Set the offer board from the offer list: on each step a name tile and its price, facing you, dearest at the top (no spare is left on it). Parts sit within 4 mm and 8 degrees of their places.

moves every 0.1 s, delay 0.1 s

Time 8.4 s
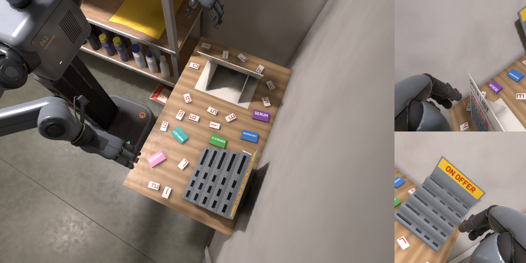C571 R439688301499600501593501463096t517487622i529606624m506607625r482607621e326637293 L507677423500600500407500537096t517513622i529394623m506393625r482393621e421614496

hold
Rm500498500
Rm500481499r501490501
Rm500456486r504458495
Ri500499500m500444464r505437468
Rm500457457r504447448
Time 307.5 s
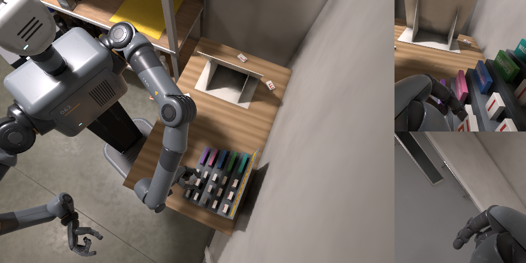C571 R403757222594521472474487404023t516519623i526574625m506544575r487540567e334675242 L501756282574560471475486404012t515473623i525433624m506455564r486458556e486667325

L507507495496500495500t503492499i500509498
L503505498498500497500t503493499i500507498
L501502500
hold
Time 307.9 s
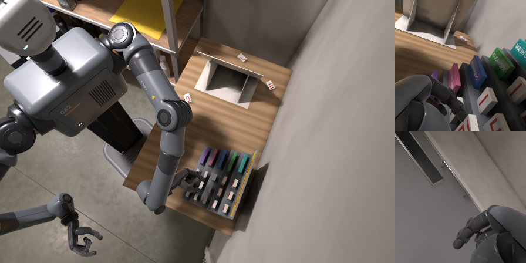C571 R403757222594521472474487404023t516519623i526574625m506544575r487540567e334675242 L504758279580551468474482405014t516474623i525433625m506455563r486458556e483671323

Lt501493498
hold
L500501501500501500500
L499503502499502499500
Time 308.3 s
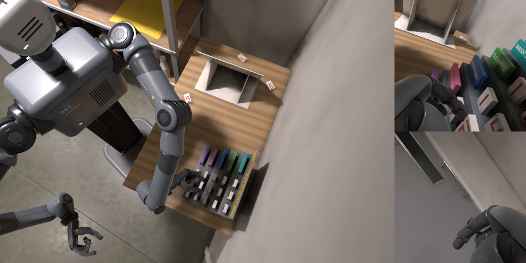C571 R403757222594521472474487404023t516519623i526574625m506544575r487540567e334675242 L504758279580551468474482405014t516474623i525433624m506455563r486458556e483671323

L499506502
L499508501
L500507500
L501504500
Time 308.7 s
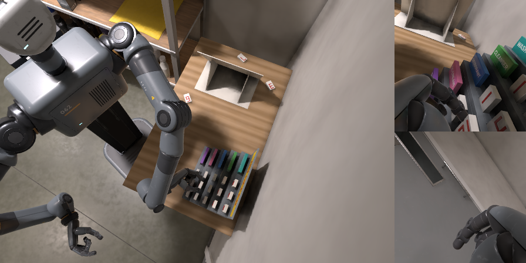C571 R403757222594521472474487404023t516519623i526574625m506544575r487540567e334675242 L503760280579550466472481406014t516474623i525433624m506455563r486458556e483672323

L500504500
L500505500
hold
hold
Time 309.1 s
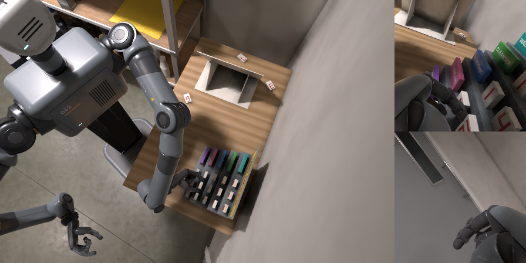C571 R403757222594521472474487404023t516519623i526574625m506544575r487540567e334675242 L503763280580550466472481406014t516474623i525433624m506455563r486458556e482674323

hold
L500502501
L500504501
L500505500
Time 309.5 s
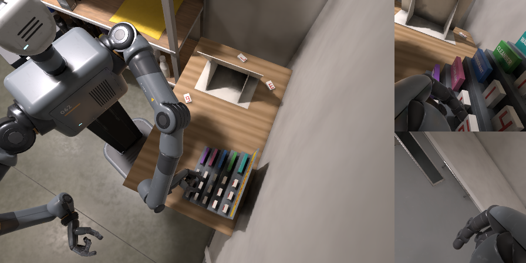C571 R403757222594521472474487404023t516519623i526574625m506544575r487540567e334675242 L503763280580550466472481406014t516474623i525433624m506455563r486458556e482674323

L500504500t502494499i500505499
Lt501498500i500502500
L500499500t500501500i500499500
L500498500t500501500i500499500
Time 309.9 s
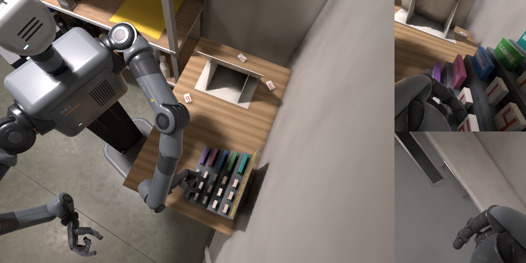C571 R403757222594521472474487404023t516519623i526574625m506544575r487540567e334675242 L503765280580550466472481406015t516475623i525432625m506455563r486458556e482676323

L499497500t500502500i500498500
L495494502t500502500i500498500
L490489505
L485484507t500502500m500501503r500501503
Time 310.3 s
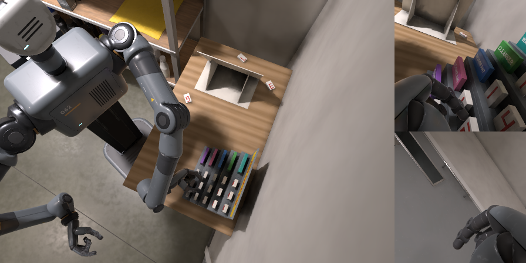C571 R403757222594521472474487404023t516519623i526574625m506544575r487540567e334675242 L502763280579550466472481406018t516477623i526430625m506455563r486458556e482675323

L480480509t501503500i500498500m500500506r500502506
L478474510t501509500i501492500m500500506r500502508
L476470511t501513500i501487500m500500506r500501506
L475469511m500500505r500500504
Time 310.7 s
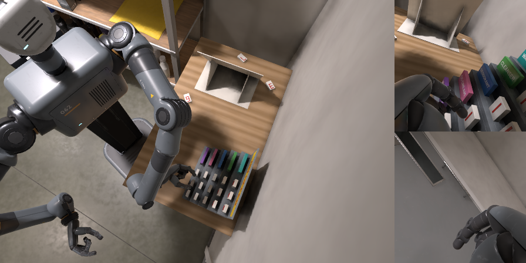C571 R403757222594521472474487404023t516519623i526574625m506544575r487540567e334675242 L493753284579550466471481406026t517482623i526425625m506455569r487460563e483668323

L477471511t500507500m500501505r500500503
L479474510
L482477508m500501502
L484479507e493482497
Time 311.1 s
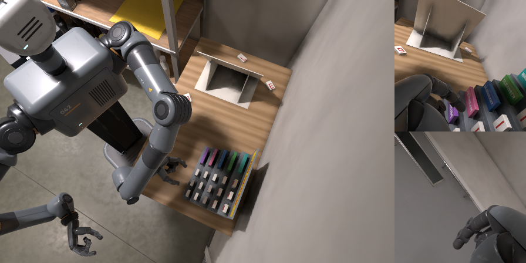C571 R403757222594521472474487404023t516519623i526574625m506544575r487540567e334675242 L483741289579551466471481406039t517491623i527417625m506456574r487460567e483659323

L487483506e490480496
L492490504
hold
hold
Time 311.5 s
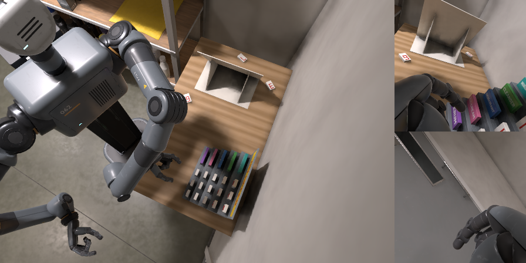C571 R403757222594521472474487404023t516519623i526574625m506544575r487540567e334675242 L479735291579550466472481406039t517492623i527417625m506456575r487460567e481652322

L501500500
hold
hold
hold
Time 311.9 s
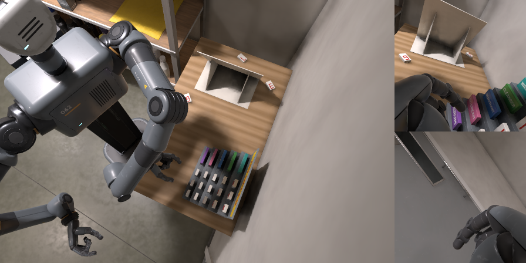C571 R403757222594521472474487404023t516519623i526574625m506544575r487540567e334675242 L479735291579551466472481406039t517492623i527417625m506456575r487460567e481652322

hold
hold
hold
hold
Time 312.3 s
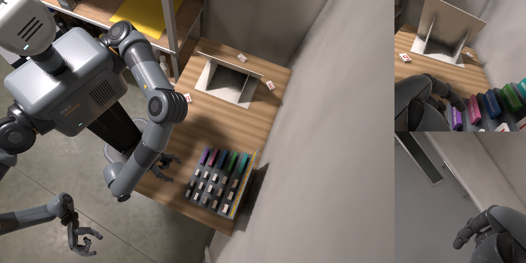C571 R403757222594521472474487404023t516519623i526574625m506544575r487540567e334675242 L479735291579550466472481406039t517492623i527417625m506456575r487460567e481652322

hold
hold
hold
hold
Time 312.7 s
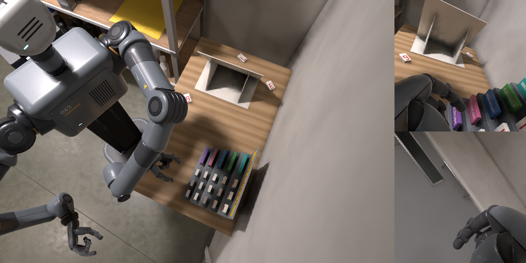C571 R403757222594521472474487404023t516519623i526574625m506544575r487540567e334675242 L479735291579550466472481406039t517492623i527417625m506456575r487460567e481652322

done
